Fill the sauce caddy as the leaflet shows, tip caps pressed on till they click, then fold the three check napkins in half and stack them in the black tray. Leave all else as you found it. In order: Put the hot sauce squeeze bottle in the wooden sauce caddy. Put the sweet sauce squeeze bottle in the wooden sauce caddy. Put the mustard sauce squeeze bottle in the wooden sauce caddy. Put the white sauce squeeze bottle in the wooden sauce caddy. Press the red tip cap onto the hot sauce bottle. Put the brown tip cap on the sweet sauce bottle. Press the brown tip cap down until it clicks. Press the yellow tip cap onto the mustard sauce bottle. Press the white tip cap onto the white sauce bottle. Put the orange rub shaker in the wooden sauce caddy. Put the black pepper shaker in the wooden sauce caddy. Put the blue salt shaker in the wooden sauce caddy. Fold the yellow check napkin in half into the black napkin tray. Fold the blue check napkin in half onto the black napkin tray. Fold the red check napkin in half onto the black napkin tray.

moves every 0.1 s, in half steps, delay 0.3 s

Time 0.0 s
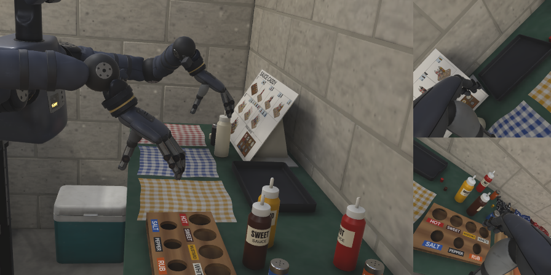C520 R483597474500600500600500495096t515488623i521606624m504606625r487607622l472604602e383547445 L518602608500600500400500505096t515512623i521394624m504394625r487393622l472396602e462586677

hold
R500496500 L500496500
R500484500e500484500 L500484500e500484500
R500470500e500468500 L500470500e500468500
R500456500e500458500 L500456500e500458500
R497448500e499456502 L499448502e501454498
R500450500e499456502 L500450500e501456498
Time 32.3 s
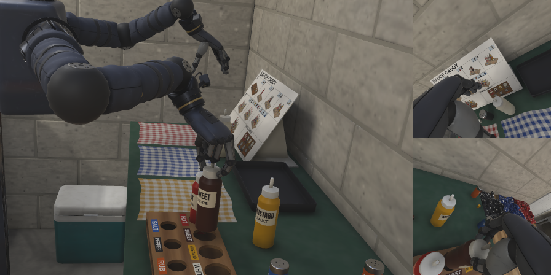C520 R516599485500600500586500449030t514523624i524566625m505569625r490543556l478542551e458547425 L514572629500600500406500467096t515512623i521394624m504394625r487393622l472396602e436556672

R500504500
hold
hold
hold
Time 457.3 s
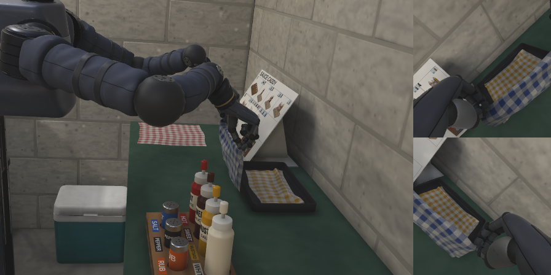C520 R536605543505600502596495529000t515546621i523556624m506551623r489542556l478542551e486556457 L529605600505600499400505503000t514450621i521444625m504447623r487449622l472447609e451583659

hold
hold
hold
hold
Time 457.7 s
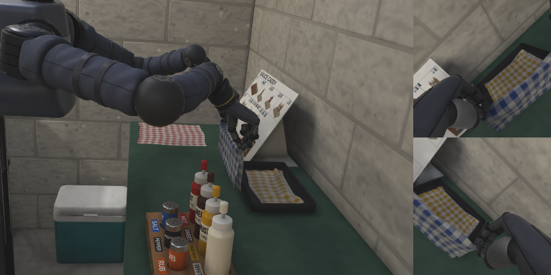C520 R536605543505600502596495529000t515546621i523556624m506551623r489542556l478542551e487556457 L529605600505600499400505503000t514450621i521444625m504447623r487449622l472447609e451583659

hold
hold
hold
hold
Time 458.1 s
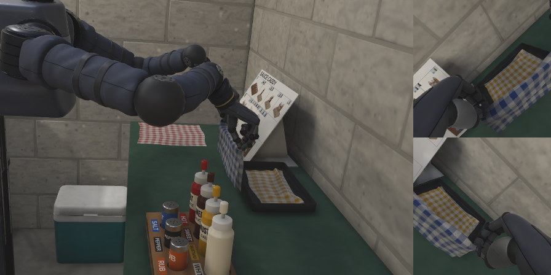C520 R536605543505600502596495529000t515546621i523556624m506551623r489542556l478542551e487556457 L529605600505600499400505503000t514450621i521444625m504447623r487449622l472447609e451583659

hold
hold
hold
hold
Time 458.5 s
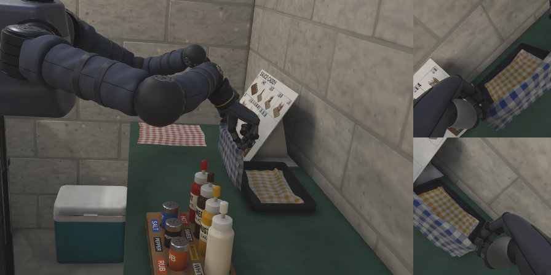C520 R536605543505600502596495529000t515546621i523556624m506551623r489542556l478542551e487556457 L529605600505600499400505503000t514450621i521444625m504447623r487449622l472447609e451583659

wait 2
L500500500
R504502498 L504502501
R508504499 L507504501
R513508500 L513506500
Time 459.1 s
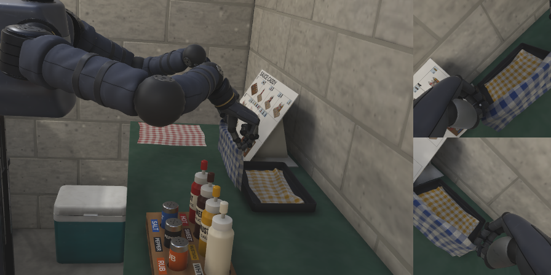C520 R536605543505600502596495529000t515546621i523556624m506551623r489542556l478542551e487556457 L529605600505600499400505503000t514450621i521444625m504447623r487449622l472447609e451583659

R517510501 L517510501
R520512500500500497500 L522512502
R524512501 L523512500
R527514501 L527514501500500497500
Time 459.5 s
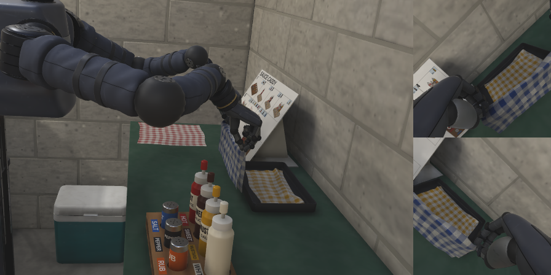C520 R539606543505600502596495529000t515546621i523556624m506551623r489542556l478542551e487556457 L531606600505600499400505503000t514450621i521444625m504447623r487449622l472447609e451584659

R530514501 L529516502
R529516502501498498500 L527516501
R527516501 L528514499501502498500
R527516501 L529516502
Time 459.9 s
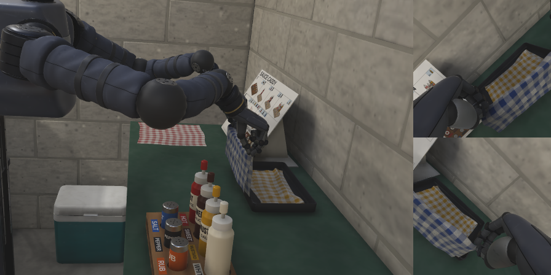C520 R544609543506600501596494529000t515546621i523556624m506551623r489542556l478542551e487558459 L536609601506600499400506503000t514450621i521444625m504447623r487449622l472447609e453584656

R527516501 L527516501
R527518501501498498500 L526518503498502499500
R527518501 L526520503500502497500
R524520501500498497500 L526522503500502497500
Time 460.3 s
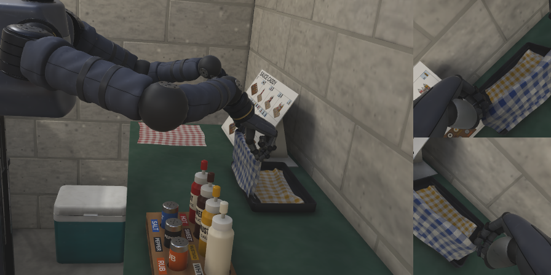C520 R550613543506600502595494530000t515546621i523556624m506551623r489542556l478542551e488560462 L543613601506600500400506504000t514450621i521444625m504447623r487449622l472447609e455585654

R523522503500498497500 L524522501500502497500
R524522501 L523522503
R524522501502498497500e506504515 L523522503500502497500
R523522503 L523522503500502497500
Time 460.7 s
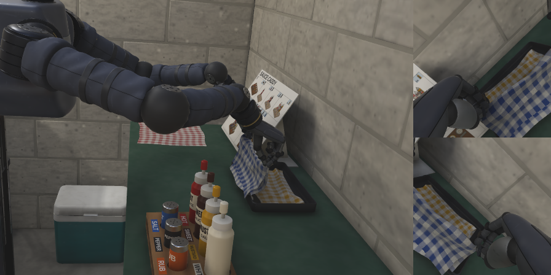C520 R556617544507600502595492531000t515546621i523556624m506551623r489542556l478542551e489562464 L548617601508600499400508506000t514450621i521444625m504447623r487449622l472447609e456586651

R523522503500498497500 L522522502500502497500
R523522503500498497500 L523522503500502497500
R523522503 L523522503
R523522503502498497500 L524522501500500497500
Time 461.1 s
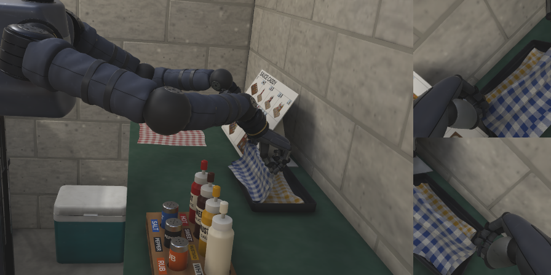C520 R561622544509600503594491532000t515546621i523556624m506551623r489542556l478542551e490563467 L554622602509600499401509507000t514450621i521444625m504447623r487449622l472447609e458587648

R523522503 L524522501
R524522501500500497500 L523522503500500497500
R524520501500502497500 L525520504501500496500
R523520503 L525520504
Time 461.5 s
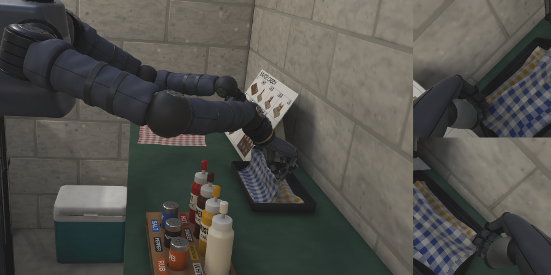C520 R566627545510599504594489534000t515546621i523556624m506551623r489542556l478542551e490566471 L559627602511599499401511508000t514450621i521444625m504447623r487449622l472447609e459588645

R522520505501500498500 L523518503500500497500
R520518503502500497500 L519516502
R517514501 L517514501500500497500
R514510501500500497500 L514510501
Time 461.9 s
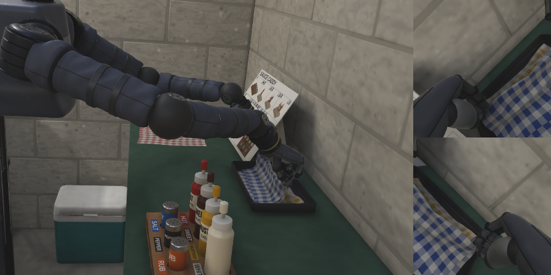C520 R572631546511599504594488533000t515546621i523556624m506551623r489542556l478542551e491569476 L564632603512599499401513508000t514450621i521444625m504447623r487449622l472447609e461588641

R510508503 L510508503
L504504501
hold
hold
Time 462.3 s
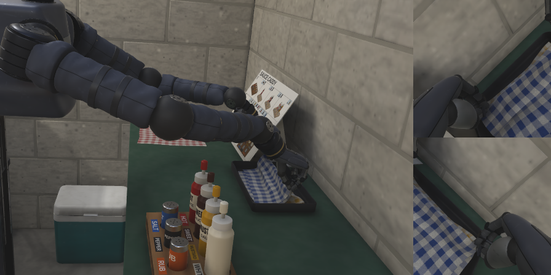C520 R575634546513599505593486533000t515546621i523556624m506551623r489542556l478542551e491570480 L568635604514599499401514508000t514450621i521444625m504447623r487449622l472447609e463588638

hold
R500500500
R503502500 L502502501
R506504502 L506506502501500498500
R510508503 L510508500
R514510501501500498500 L513510500503500500500
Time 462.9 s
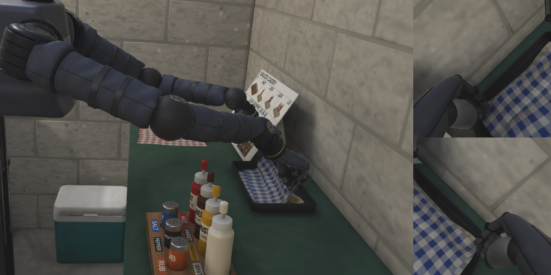C520 R576635546513599505593486533000t515546621i523556624m506551623r489542556l478542551e491571480 L568635604514599499401514508000t514450621i521444625m504447623r487449622l472447609e463588638

R516512500 L516512502503500500500
R516512502 L517512501502500497500
R518512504500500497500 L517512501
R519512502 L519512502504500498500
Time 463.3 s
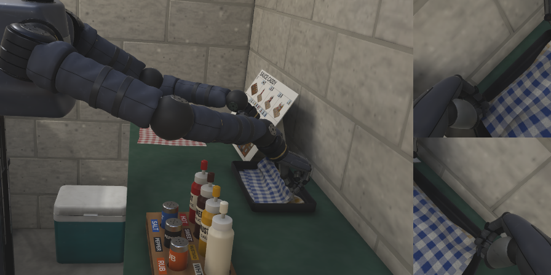C520 R578636546514599505593486533000t515546621i523556624m506551623r489542556l478542551e491572483 L570637604514599500401514508000t514450621i521444625m504447623r487449622l472447609e464588636

R518514504501500498500 L519514502504498498500
R517514501501500498500 L517514501504498498500
R514512501 L514512501504500498500
R513510503500500497500 L512508501502500497500
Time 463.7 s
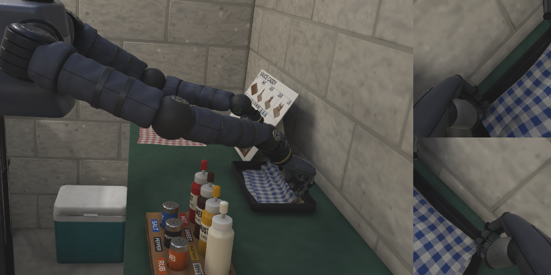C520 R582639547515599505593484533000t515546621i523556624m506551623r489542556l478542551e491573488 L574639604516599501402515508000t514450621i521444625m504447623r487449622l472447609e467587631

R512508501 L510508503502500497500
R509506502501500498500 L509506502
L506504499
hold
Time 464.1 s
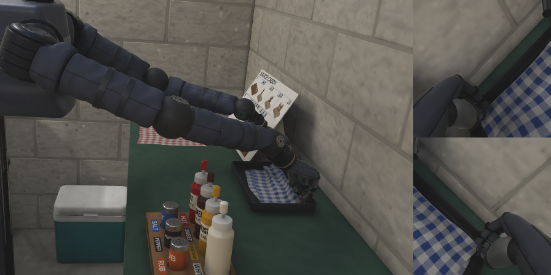C520 R585642547516599506593483533000t515546621i523556624m506551623r489542556l478542551e491575494 L577642605517598504402517508000t514450621i521444625m504447623r487449622l472447609e469586627

R500500500
R500500500
hold
L500500500
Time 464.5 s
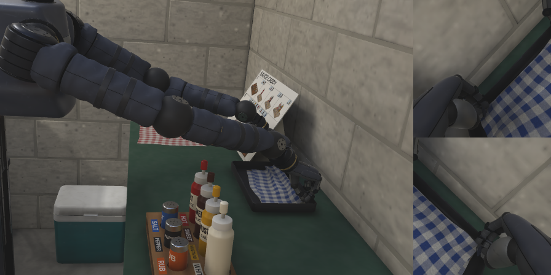C520 R586643548516598506593483533000t515546621i523556624m506551623r489542556l478542551e491575497 L579643605518598505402517508000t514450621i521444625m504447623r487449622l472447609e470585625

Rt502511496r500501500
Rt501506498i499495499m500500499r500500502l500499501 Lt502497498i500507497m501500500r500497500l500498500
R498502499t501495501i500501500m501506501r500499503l500499503 L498500499t501508502i500501499m500496501r500494500l500494500
Rt500485503i501506501m501511503r500498507l501498507 Lt501518504i500494501m500490502r500489500l500491500
Rt500484503i501507501r500499504l501499504 Lt501518504i500493501m500490502r500490500
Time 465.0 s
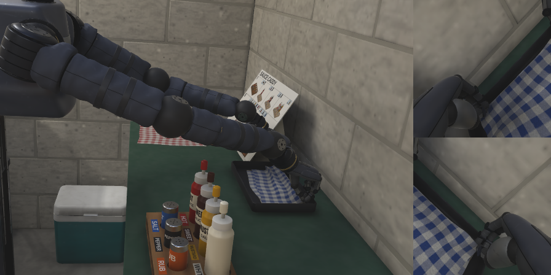C520 R586643548516598506593483533000t515546621i523556624m506551623r489543556l478542551e491575497 L579643605518598505402517508000t514450621i521444625m504447623r487449622l472447609e470585625

Lt500512502m500494501r500493500l501493500
Rt500496500i500502500m500502500r500500502l500500502
Rt500499500
R499498502t500498500i500502500m500503500 Lt500503500i500497500m500497500r500497500l500497500
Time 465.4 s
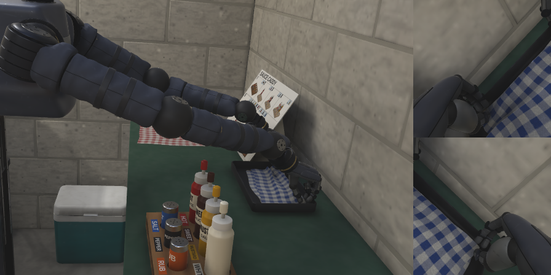C520 R586643548516598506593483533012t515534624i524562625m507561625r490541562l478540557e491575497 L579643605518598505402517508011t515465624i521439626m504439625r487439622l472438609e470585625

Rt500497500i500503500m500503500r500500502l501500501 L499498502t500504500l500497500
R497494500t500496500i500503500m500504500 L497496500i500497500m500497500r500497500
R497490498t500496500i500504500m500504500l501500501 L496492499t500504500i500496500m500496500r500496500l500496500
R494486498t500497500r500499501 L494486501
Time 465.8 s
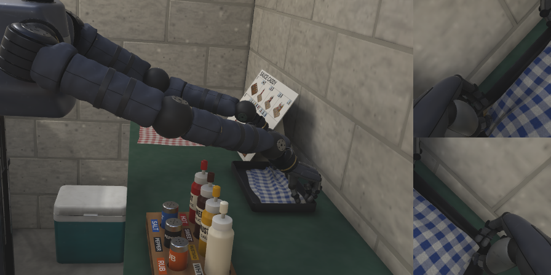C520 R586643548516598506593483533019t515530624i524564626m507564625r490541564l478539558e491575497 L579643605518598505402517508018t515470624i521436626m504436625r487436622l473434609e470585625

R493484499t500495500i500505500m500505500 L493482499t500505500i500495500m500495500r500495500l500494500
R493480499t500497500i500503500m500503500 L493480499t500503500i500497500m500497500r500497500l500497500e497494520
R493476499t500494500i500505500m500506500e505484478 L493478499t500506500i500494500m500494500r500494500l500494500
R491474498t500497500i500503500m500503500e505480474 L491474498t500503500i500497500m500497500r500498500l500498500
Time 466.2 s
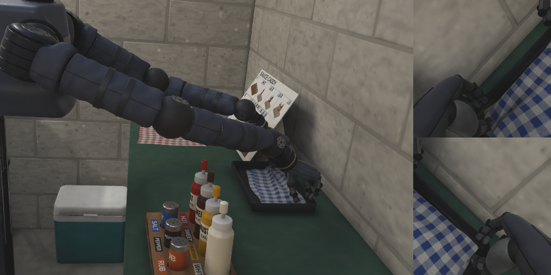C520 R585641548516598506593483533028t515525624i524569626m507569625r490541566l479539559e491575494 L578642605518598505402517508028t515474624i521432626m504432625r487431622l473429609e469586626

R488472499t500494500i500506500m500506500 L487472497t500507500i500494500m500494500r500494500l500494500
R487470497 L487470500
R490480500 L493480499
hold
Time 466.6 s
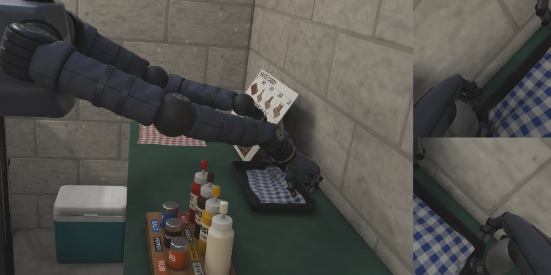C520 R584637547517598506593482533039t515520624i524574626m507574625r490540566l479539560e492572489 L576637604518598505402518508039t515480624i521426626m504426626r487425622l473423609e468585631

hold
L500500500
hold
hold
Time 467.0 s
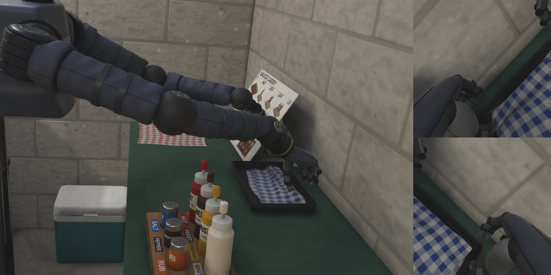C520 R582633547517598506593482533047t515516624i524578626m507578625r490540566l479539560e492570485 L574633604518598505402518508048t515485624i521422626m504422626r487421622l472419609e467585634

hold
hold
R496496499t500497500i500502500m500502500 L498502499500498503500t500496500i500502500m500501500r500503500l500503500
R491494498499500502500 L497504498t501489499i500506499m500503499
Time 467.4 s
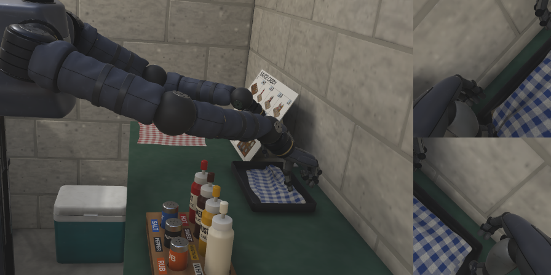C520 R582633547516598506593483533047t515516624i524578626m507579625r490540566l479539560e492570485 L575633604518598505402517508048t515485624i521422626m504422626r487421622l472419609e467585634

R487490497499502504500 L494504495499500504500t500495500i500503500m500502500
R484488498499502504500 L492506494497500508500t500501500m500502500
R481486498498502506500 L491508495495498509500
R477486497498502506500 L491510495495498509500i500499500
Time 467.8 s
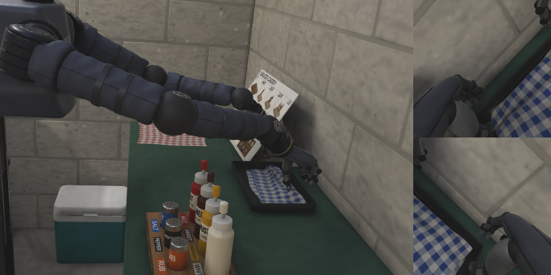C520 R581632547516599506593483533051t514514624i524580626m507580625r490540566l479539560e492569484 L574633604517599505402516507042t515481624i521424625m504423625r487423622l472421609e467585633

R477484497498502506500 L489510494497498510500
R477484497498502506500 L489510494497498510500
R475484496498502506500 L491510495497498510500
R475486496498502506500 L492512497497498508500
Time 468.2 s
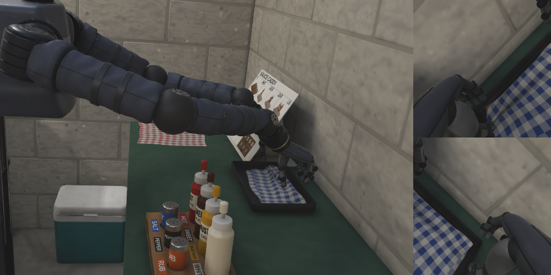C520 R577629546512599504594487532052t514513624i524580626m507580625r490540566l479539560e492567481 L572635603511599502401510506041t515481624i521425626m504425625r487424622l472422609e468585632

R476486499498502506500 L494512495498500506500
R474490497499502504500 L494514498499500504500
R472492496500502503500 L496514499
R472494496500502503500e498492483 L497516498
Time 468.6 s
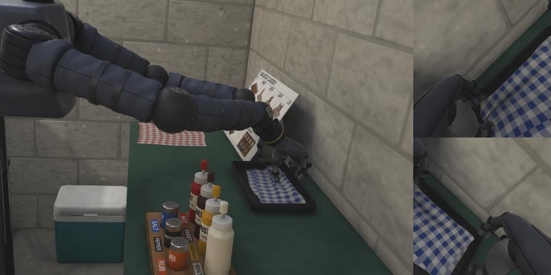C520 R572626546508600503595491530052t514513624i524580626m507580625r490540566l479539560e492565477 L570637602504600500400504505042t515481624i521424626m504425625r487424622l472422609e469584631

R472494496e498488483 L498516499
R471494498498502503500 L498516499
R472496496 L499516502
R477494497 L500514500
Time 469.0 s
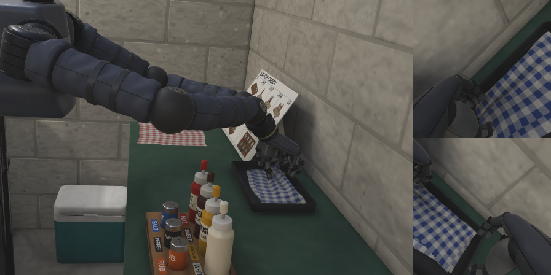C520 R566624545506600502596494529052t514513624i524580626m507580625r490540566l479539560e491564473 L569641601502600500400502505042t515481624i521424626m504425625r487424622l472422609e469585630

R480496497500502503500 L500512500
R482496496 L498510499
R486498499 L498508499
R492498501 L500506500
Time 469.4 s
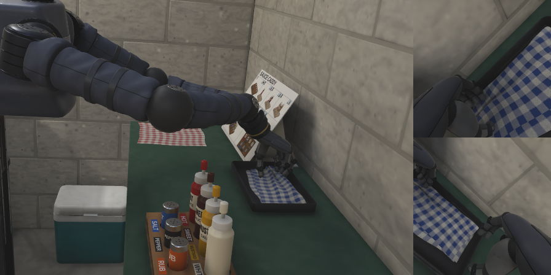C520 R560623544505600501596495528052t514513624i524580626m507580625r490540566l479539560e491563470 L569644602502600500400502505042t515481624i521424626m504425625r487424622l472422609e468586629

R494500501
hold
hold
Li500501500
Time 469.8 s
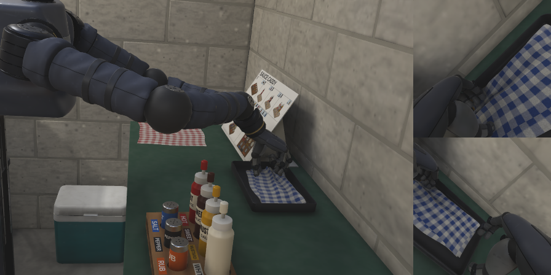C520 R557623544504600501596496527052t514513624i524580626m507580625r490540566l479539560e490563468 L569646601502600500400502505042t515481624i521424626m504425625r487424622l472422609e468587628

hold
hold
L499502502
hold
Lm500499500
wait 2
L499504502
L499506502i500500499
L500508500
L500510500t500502500i500498499m500498500r500498500l500498500
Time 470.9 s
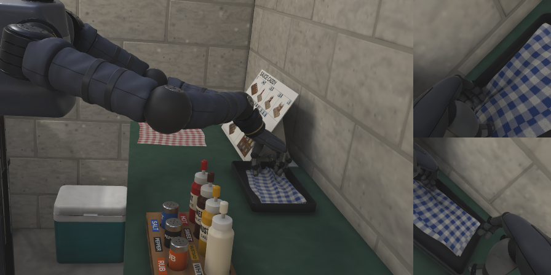C520 R557623544504600501596496527052t514513624i524580626m507580625r490540566l479539560e490563468 L569646601502600500400502505042t515481624i521425626m504424625r487424622l472422609e468587628

L497508500499498502500i500498500
L496506499499496502500t500504501i500497501m501495501r500497500l500497500
R502500501 L496506499500494500500t501505501
L496506499500492500500t501508500i500497500m500494500r500497500l500497500
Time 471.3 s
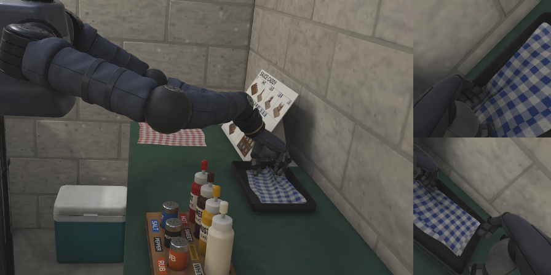C520 R557623544504600501596496527052t514513624i524580626m507580625r490540566l479539560e490563468 L569647601502600500400502505042t515481624i521424624m504424625r487424622l472422609e468587627

L494506498500492500500t501509500i500498500m500495500
L494506498500494500500t501509500i500498500m500495500
L496506499500496500500t502507500m500497500
hold
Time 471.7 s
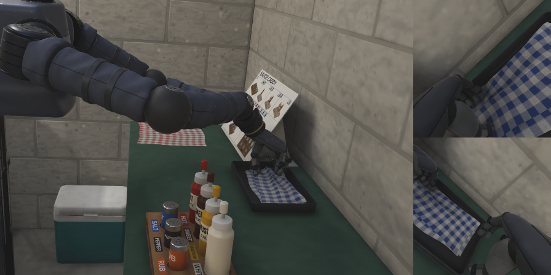C520 R557623544504600501596496527052t514513624i524580626m507580625r490540566l479539560e490563468 L568647601502600499400502501047t514483624i521421625m505420625r487420622l472418609e468587628

Lm499499500
Lm499500500
Lm499500501
Lt501496500i500502500r500504500l500504500
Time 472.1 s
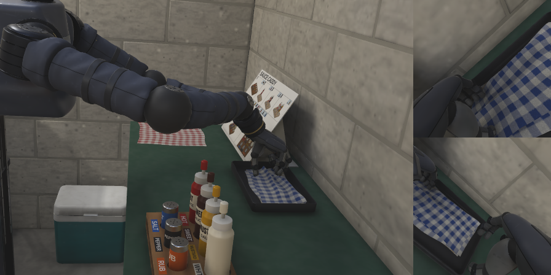C520 R557623544504600501596496527052t514513624i524580626m507580625r490540566l479539560e490563468 L567647601502600499400502498055t515488624i521419625m505417625r487419622l472417609e467588628

Lt501492500i500504500m500501500
L500504500500498500500t501493500i500503500r500502500l500502500
L497504500500496500500t500498500i500499500r500498500l500498500
L497504498500496500500t500505500i500494500m500498500r500494500l500493500
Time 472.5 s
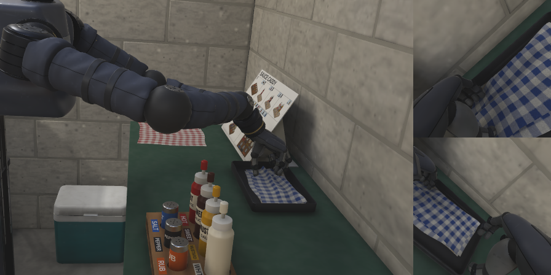C520 R557623544504600501596496527052t514513624i524580626m507580625r490540566l479539560e490563468 L567647601502600499400502498055t515488624i521420625m504417625r487420622l472418609e467588628

L497504498500496500500t500504500i500497500m500501500r500497500l500497500
L497504498500496500500t500510500i500494500m500496500r500494500l500494500
L494504498500496500500t500509500m500496500
Lt501509500m500495500
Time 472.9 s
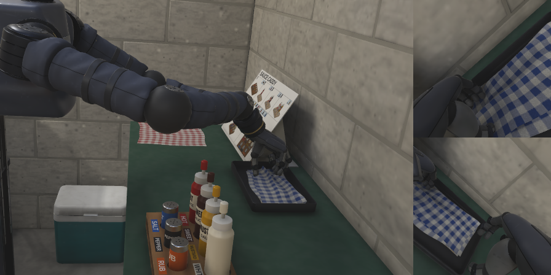C520 R557623544504600501596496527052t514513624i524580626m507580625r490540566l479539560e490563468 L567647601502600500400502496051t515484624i521420625m504417625r487420622l472417610e467588628

Lt501507500
hold
Lm500498501l500499500
Lt500501501
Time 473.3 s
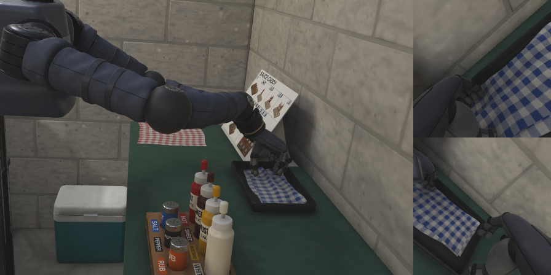C520 R557623544504600501596496527052t514513624i524580626m507580625r490540566l479539560e490563468 L566647601502600500400502493064t515493624i521414625m504414625r487414622l472411609e466589629

Lt500499501m500499501l501500500
L500502500t500494500i500502500m500501500r500505500l501506500
L500498500t500486500i500506500m500503500l500506500
L500492500t501477498i500511499m500506499
L501484498t501477497i500512499m500507499r500504500l500502499
L498476499i500510499m500508499r500507500l500506500
